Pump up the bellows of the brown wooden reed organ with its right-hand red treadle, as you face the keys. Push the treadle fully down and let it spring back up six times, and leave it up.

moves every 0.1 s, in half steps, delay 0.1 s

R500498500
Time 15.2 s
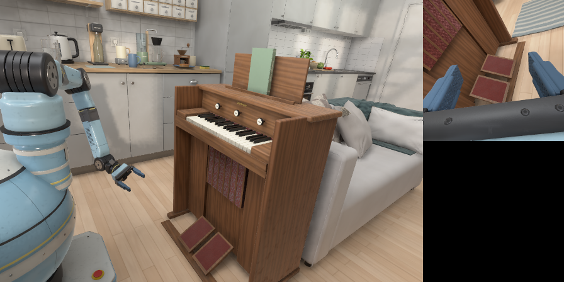C520 R415664525588524459453534419094e333543558

R503490499499502502500
R508480501500504504500
R519460501501508507500
R530438501502512512500
R542416504502516518500
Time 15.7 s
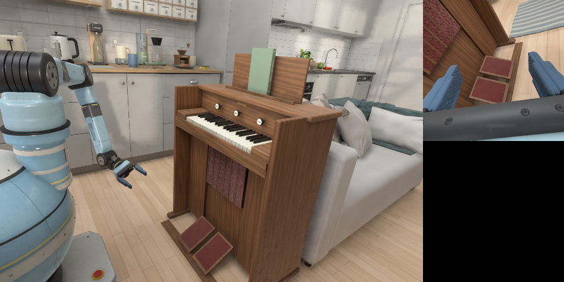C520 R418658525585528455448532421094e336537559

R550400505502518522500
R557392503504518523500
R557388503506518522500
R559388502509516521500
R559390502509514521500
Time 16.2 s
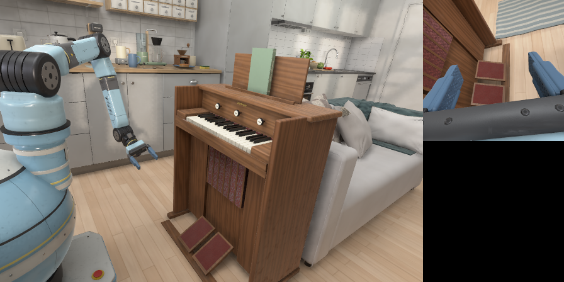C520 R432632526570546445431523432094e359501562

R562392501511512522500
R562392501512510520500
R565390500514508519500
R565392500515508517500
R567394499515506517500
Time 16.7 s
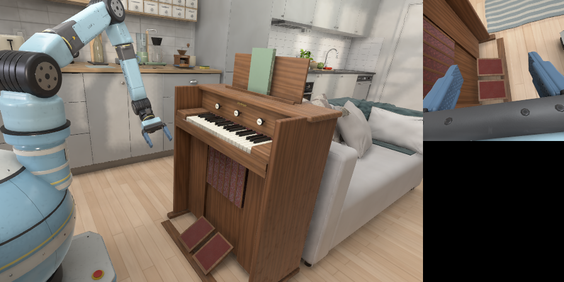C520 R451600526553566446420516442094e388456542

R569396499517504516500
R572394498518502514500
R572394498519500512500
R574394499520500510500
R574394499520498508500
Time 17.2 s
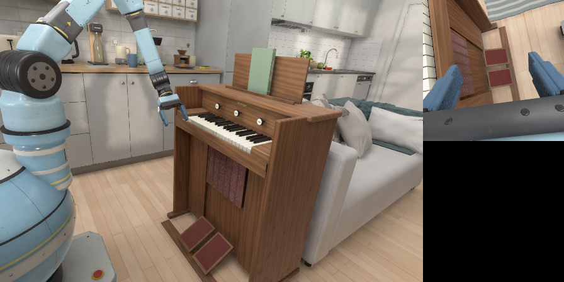C520 R470573526543580458418516445094e402430514

R574396497521498506500
R574396497520496504500
R577394496520496504500
R575394495520494504500
R575392495522494500500
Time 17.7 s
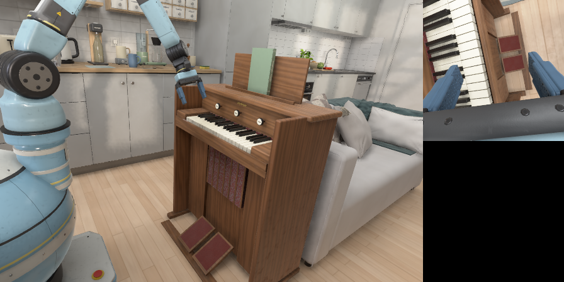C520 R490545525540588476419522446094e406415488

R574392497522494498500
R574392497520492497500
R576392498520492497500
R575392500523492496500
R575392500523490496500
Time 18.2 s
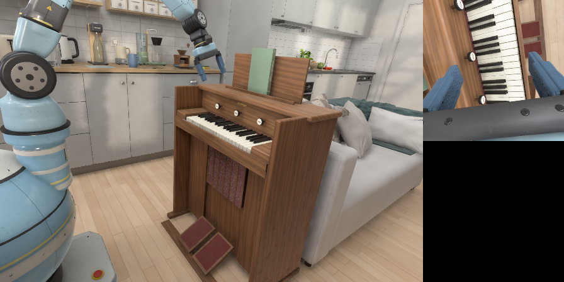C520 R508520524543590494422533446094e406409473

R575392502524490494500
R577390502524490493500
R578390505524490493500
R579392506527488491500
R574402504527490491500
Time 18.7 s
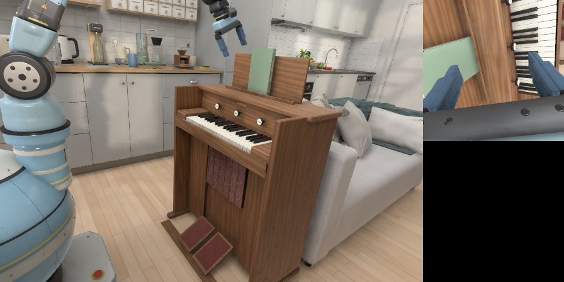C520 R531489525548586520431551448094e411408459

R565414500526492493500
R549436502519492495500
R532458500515496495500
R516478502508498497500
hold
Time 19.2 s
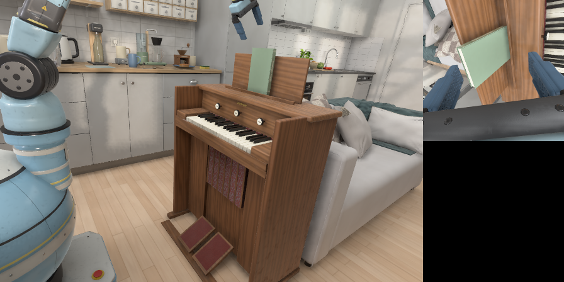C520 R543474525550579535436561454094e416409453

R500496500
hold
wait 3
R496496499
R496494499
hold
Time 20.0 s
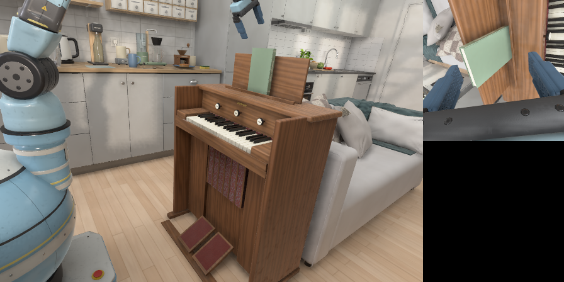C520 R543474526550579536436561454094e416409453

hold
R500498500502500501467
R503498510
R507500524499500502500
R516502552497500503500
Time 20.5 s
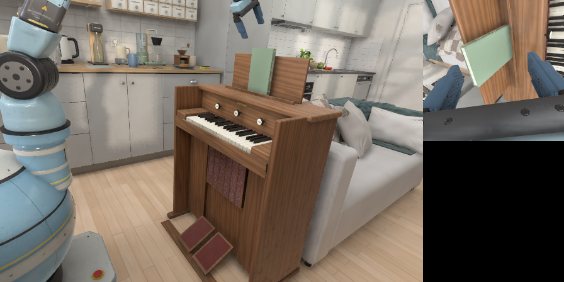C520 R543474527550579536436561454087e417409454

R526506575497500503500
R534514593496500505500
R538520599496500505500
R543532599496500505500
R545546591496500505500
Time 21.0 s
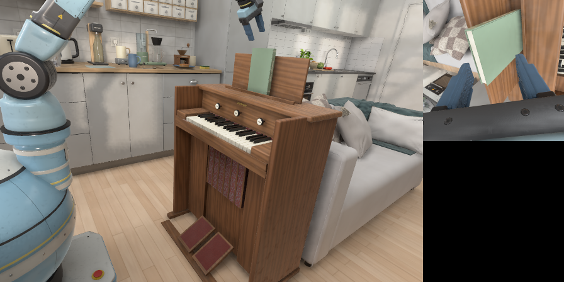C520 R553479551545583533433556452061e434423471

R547562572
R542570551499500502500
R534558529499500502500
R522544515497500503485
R499518497492500510500
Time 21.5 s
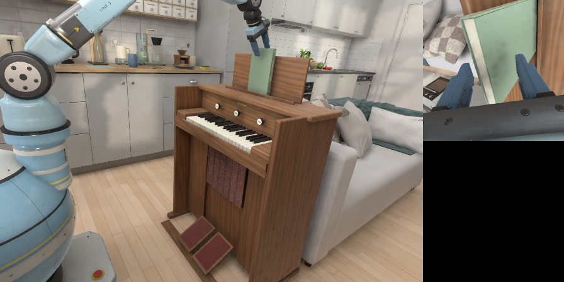C520 R563495564542585530431552450061e447439483

R479500483489500517474
R464490473485500522500
R459490469481500525483
R460494471483500521500
R469500475486500518472
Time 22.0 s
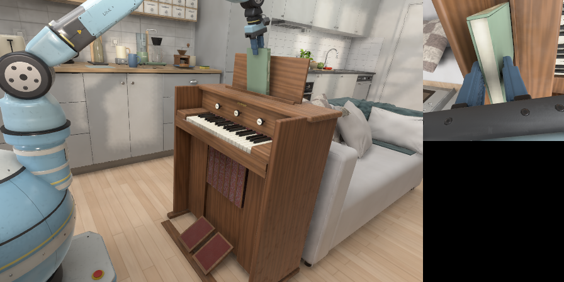C520 R555495558526595518423532445028e448442484

R480500486
hold
hold
hold
hold
R499484497
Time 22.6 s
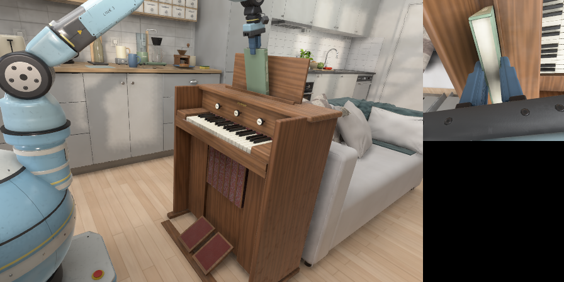C520 R553496557521596515422526444021e449442485

R497472497
R490454492500500500500
R478442485
R453440466
R431448447
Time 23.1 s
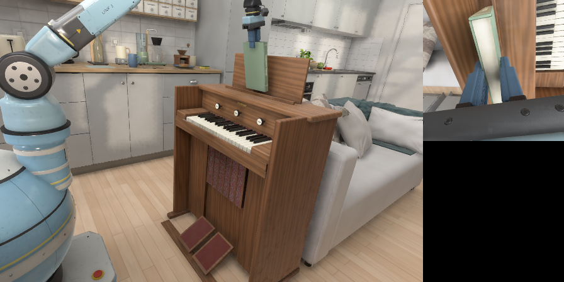C520 R550488554520597515422525443021e447440484

R411466426501500498500e404396434
R401486413501500498500
R397502407501500498500
R398516405501500498500
R400530411
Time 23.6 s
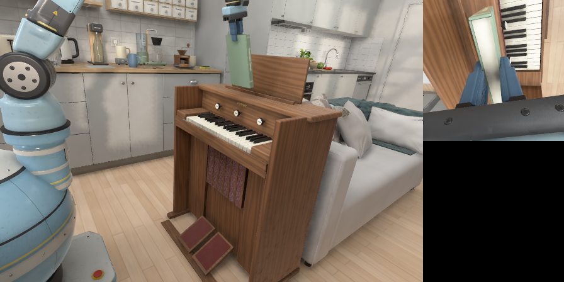C520 R523485532523596516422528444021e417411463

R403540410501500498500
R407552414
R410562417503500499500
R421576423
R427586430501500498500
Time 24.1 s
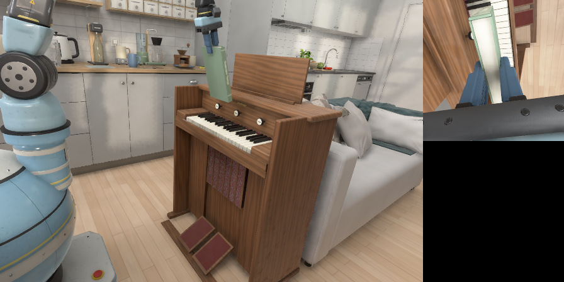C520 R499502509524595518423530444021e395401450

R435596436
R442604440501500498500
R456614448
R463620457
R474624464500500500500
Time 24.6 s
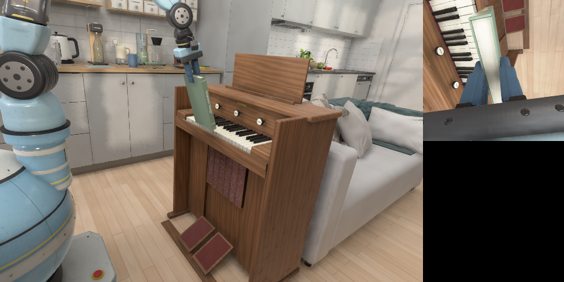C520 R486529496526595519423532445021e393401448

R482626469
R490630477
R497632481
R503632486502500501500
R507632488
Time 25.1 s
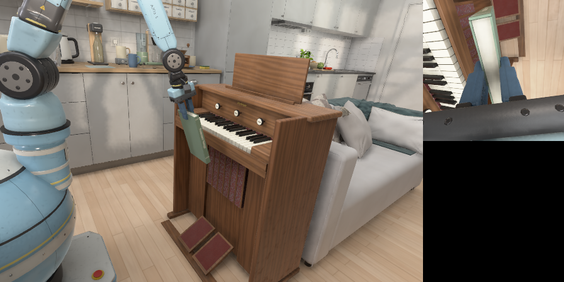C520 R483568489527594519423533445021e425413452

R510632491
R511632494501500498500e626600520
R515632495e621610514
R517630494503500499500
R520632499
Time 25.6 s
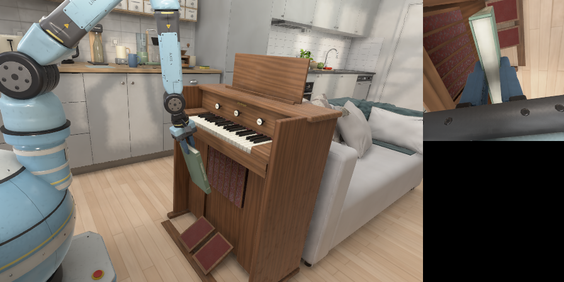C520 R487605487528594520424534445021e458441456

R522632500501500498500
R524630505501500496500e582634515
R529630509e573638505
R532630513503500497500
R535628516
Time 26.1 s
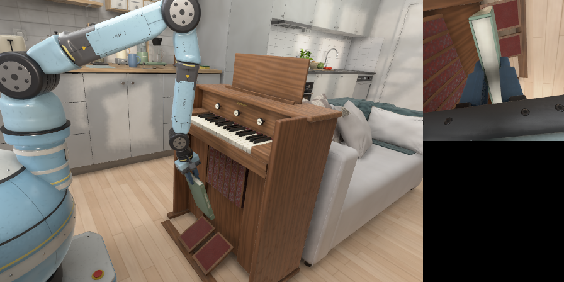C520 R493638488529593521424536445021e476469459

R538626517
R541626523501500498500e532634513
R542624523503500497500
R542622525503500497500
R540610524
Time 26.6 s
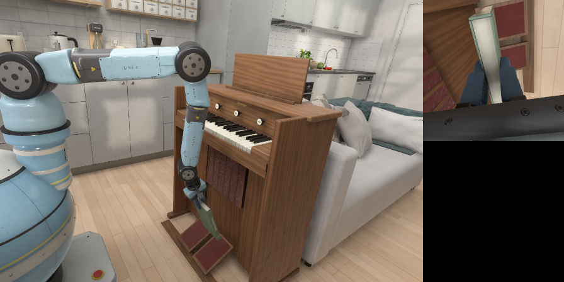C520 R503673493530593522425538446021e486505462

R533594524501500496500
R526564517e499576504
R517538511
R513512505
hold
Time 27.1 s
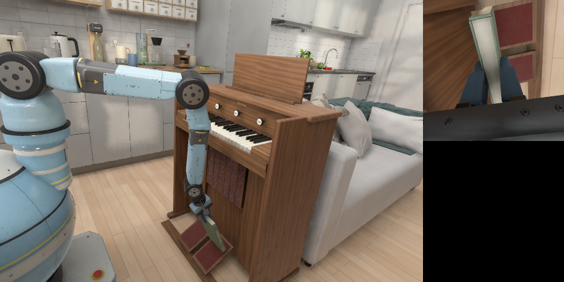C520 R510693498531592523425539446021e486529465

R502494501
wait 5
R502494501
hold
R500494500
hold
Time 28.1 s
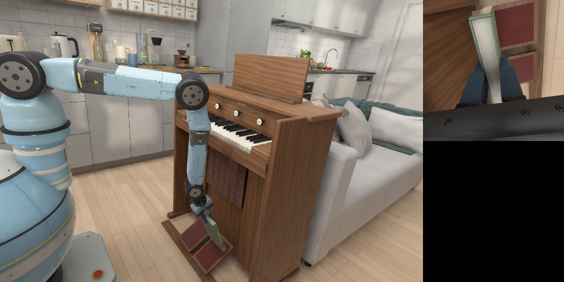C520 R510693498532592523425539446021e486529465

R503498503
R512508507
R521522513
R528534517
R528542522500500500500
R530542523497500503500
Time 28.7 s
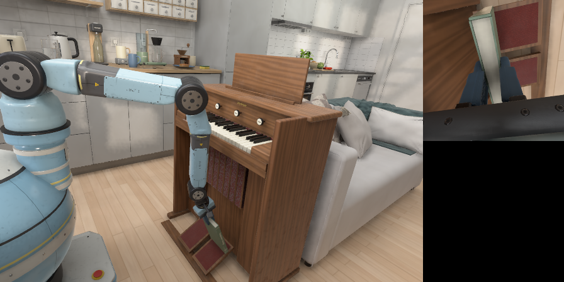C520 R515700501531592523425538446021e484538468

R528540522496500505500
R523536518499500504500
R515528512499500502500
R510520508
R507514505
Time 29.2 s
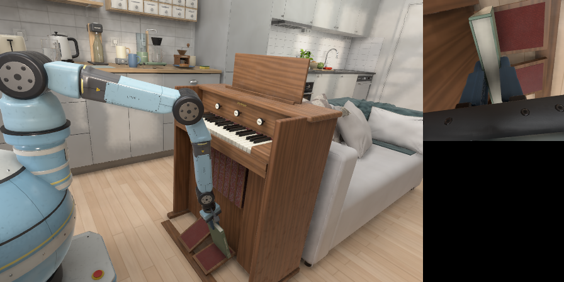C520 R521709505526595519423532445021e481547474

R503510503
R503506503
hold
hold
R491482494503500497500
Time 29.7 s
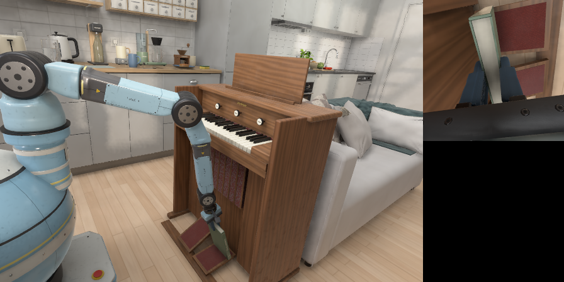C520 R521711506526595519423532445021e481549474

R482458486505500493500
R470442477506500491500e521444463
R465440475506500491500
R470450477504500495500
R484466487
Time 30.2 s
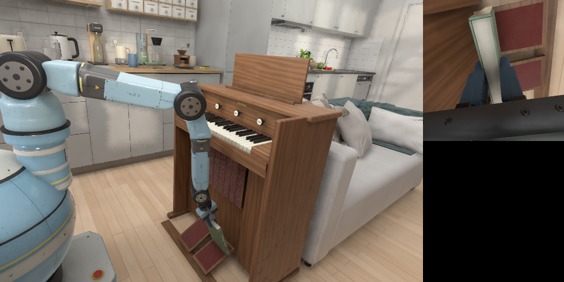C520 R515700501532592523425539446021e485536467

R502494501
R516520513500500500500
R524538520499500504500
R528540522496500505500
R525538519499500504500
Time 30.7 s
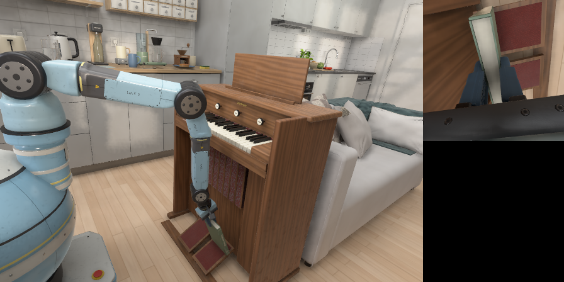C520 R518704503529593521424536446021e483542471

R520532514499500502500
R513524510500500500500
R509516506
R504510501
R502500501
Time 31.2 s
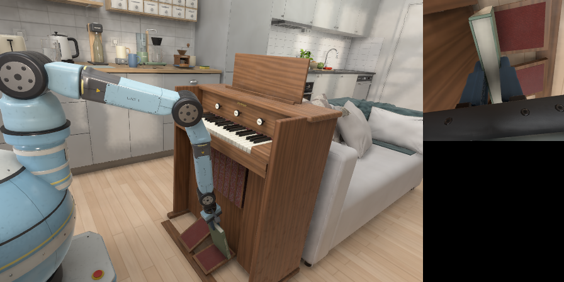C520 R521711506526595519423532445021e481548474

R493480495503498497500
R484458487505500493500
R472444478506500491500e520446465
R465440473507500492500e521446459
R470450477505500493500e514454469
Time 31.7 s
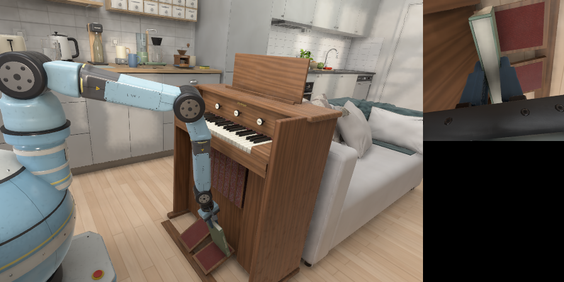C520 R517703502530593522425538446021e485538468

R482464486e508470486
R502494501500500500500e501500498
R516520513499500502500e494528509
R526538521499500504500e488546519
R528540522497500503500e485550526
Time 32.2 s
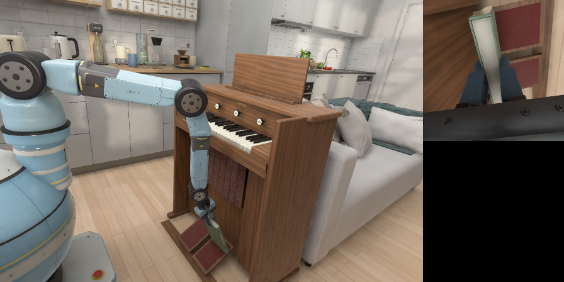C520 R516702502530593522425537446021e484539469

R525538519497500503500
R520532514499500502500
R513524510500500500500
R509516506
R504508501
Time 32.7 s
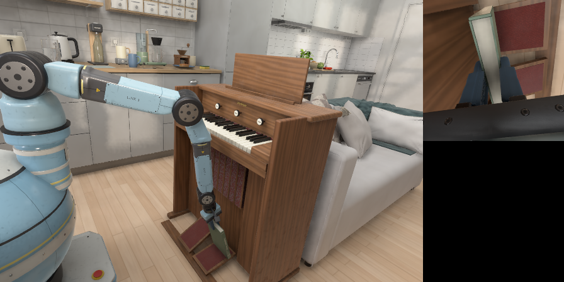C520 R521710506526595519423532445021e481548474

R502500501
R493480495504500495500
R484460487505500493500
R472444478506500491500
R465440473506500491500
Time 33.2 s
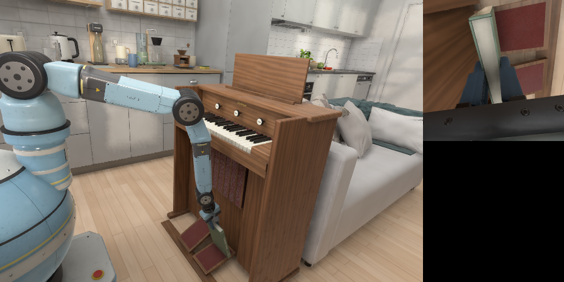C520 R519706504529593521425536445021e484541470

R470448477504500495500
R482466486
R502494501e501502496
R516520513500500500500e495530507
R526538521499500504500e488546519
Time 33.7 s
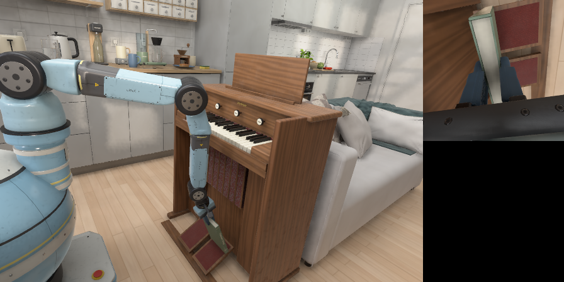C520 R515699501531592523425539446021e485537467

R528540522496500505500e485550526
R525538519497500503500e486550520
R518532514499500502500
R512524509500500500500
R509516506
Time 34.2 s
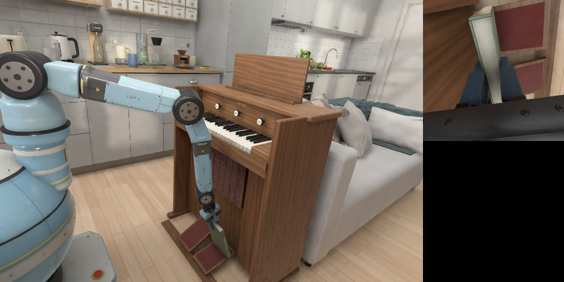C520 R520709505527594519424533445021e482546473

R506510502
R504504501
R502502501501500498500
hold
hold
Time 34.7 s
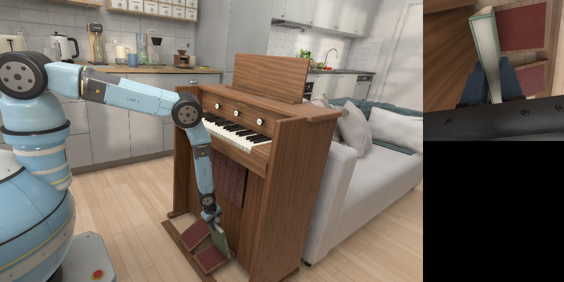C520 R521711506526595519423532445021e481549474

hold
R491480494504500495500
R482458486505500493500
R472442478506500491500
R465442473506500491500
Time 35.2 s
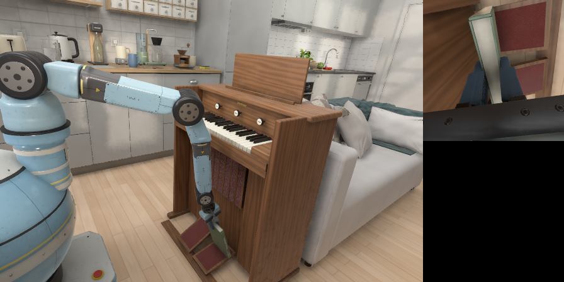C520 R519707504529594521424535445021e483544471

R470450477504500495500e514454469
R482464486e509468484
R499492502e500498500
R516520513500500500500e494528510
R527538519499500504500e487548521
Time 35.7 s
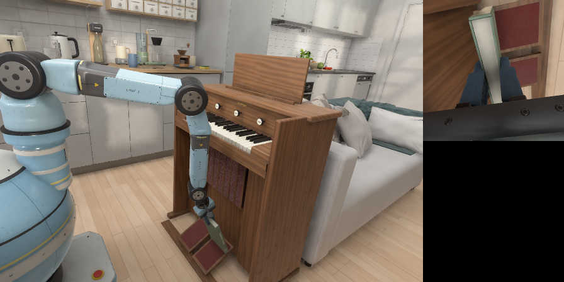C520 R514699501531592523425539446021e485537467

R530540521496500505500e485550526
R525538519497500503500e486550520
R518532514499500502500
R512524507500500500500
R509516506
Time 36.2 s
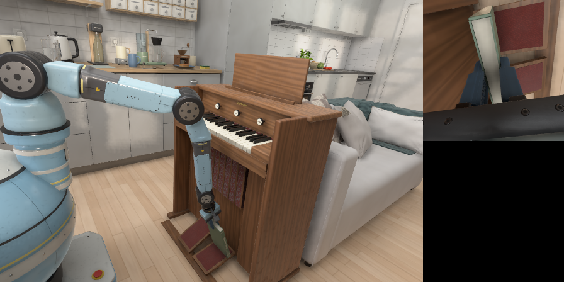C520 R521709505526595519423532445021e481547474

R506510502
R502502501
R494480493504500495500
R484458487505500493500
R472442478506500491500
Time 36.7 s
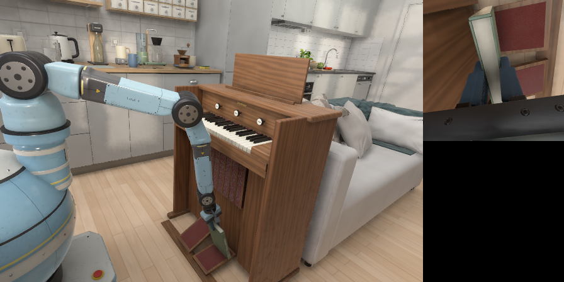C520 R520708505528594520424534445021e483544472

R465440473506500491500
R470450477505500493500e515456467
R482466486e507472481
R502494501500500500500e501500498
R516520513499500502500e494528509
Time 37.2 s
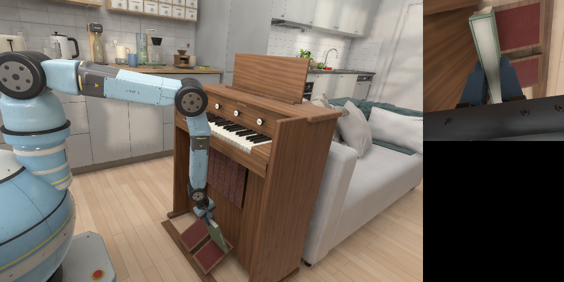C520 R514698500532592523426539446021e485535466

R526538521499500504500
R528540522497500503500
R525538519497500503500
R518532514499500502500
R512524509500500500500
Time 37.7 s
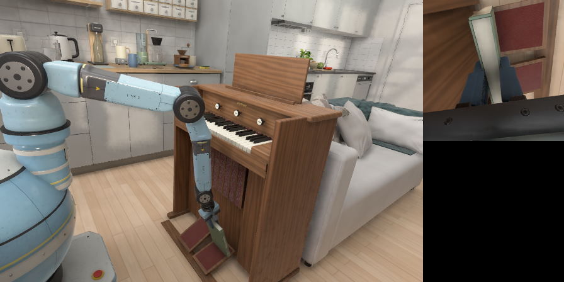C520 R520708505527594520424533445021e482546473

R509516506
R503510503
R502502501
R491480494504500495500
R482458486505502493500
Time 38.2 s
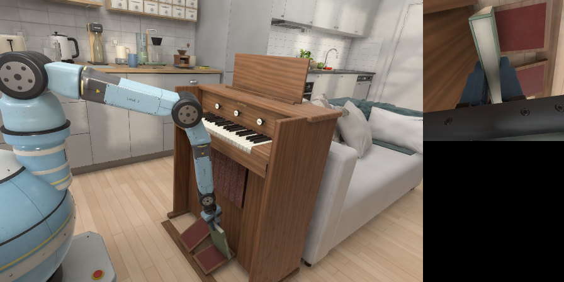C520 R521711505527594519424533444021e482547473

R471444480507502492500
R465440475507500492500e521444459
R467442476e516448465
R472448478e511452477
R479460483e506464485
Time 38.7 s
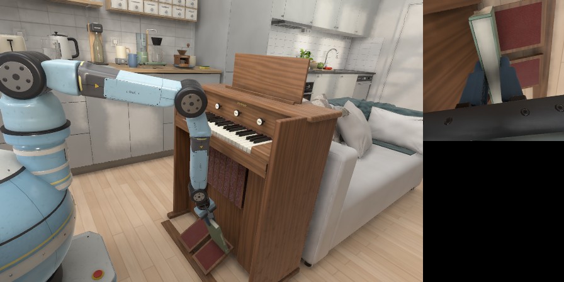C520 R514698500532592523426539446021e485535466

R484470487501500498500e504476489
R492482493e503488493
R497490497e502496494
R498494499e501500496
Re501500498
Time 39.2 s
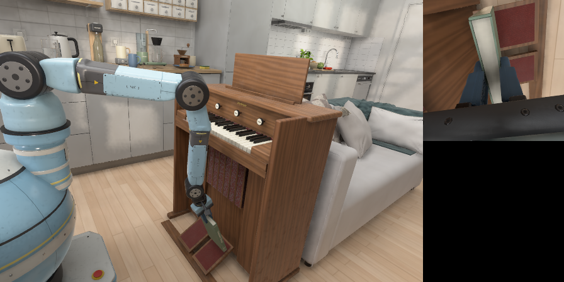C520 R511693498532592523426539446021e486529464

hold
hold
R494482498
R490464494
R481438488500500500500e504442491
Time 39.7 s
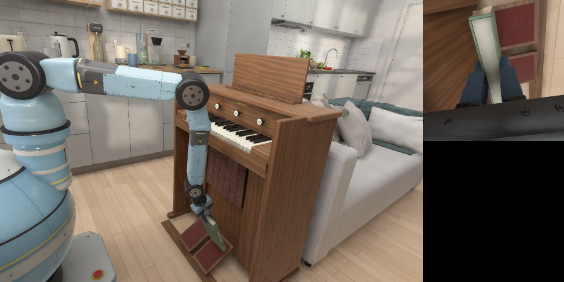C520 R510691497532592523426539446021e486526464

R472416483e503420486
R468392479500500500500e499396487
R462378476e493382486
R459370477499500502500e485374483
R461370478e477374482
